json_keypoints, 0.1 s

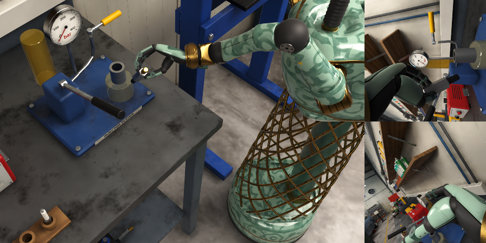R 433 -144 366, 29 95 -8, 96 -28 9, 81, tips 13 -10 103, 18 89 104, 3 90 105. L 543 92 195, 74 46 -49, -67 53 -52, 15, tips 16 -26 103, 19 -55 106, 5 -54 105. Camera 490 827 1011, -4 -58 -82, -100 4 2
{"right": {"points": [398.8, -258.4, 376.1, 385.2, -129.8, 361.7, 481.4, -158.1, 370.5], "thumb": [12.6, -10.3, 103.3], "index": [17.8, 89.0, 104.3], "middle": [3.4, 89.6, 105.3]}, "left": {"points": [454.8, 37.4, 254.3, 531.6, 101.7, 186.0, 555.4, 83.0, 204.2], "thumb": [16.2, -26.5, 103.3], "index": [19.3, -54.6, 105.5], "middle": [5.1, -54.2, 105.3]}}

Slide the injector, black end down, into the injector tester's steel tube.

{"right": {"points": [398.8, -258.7, 376.2, 385.4, -130.0, 361.7, 481.5, -158.4, 370.5]}, "left": {"points": [462.6, 31.8, 266.9, 551.6, 84.2, 205.0, 563.4, 69.9, 213.3], "thumb": [17.1, -45.2, 96.2], "index": [18.9, -45.3, 101.9], "middle": [4.8, -45.2, 101.6]}}
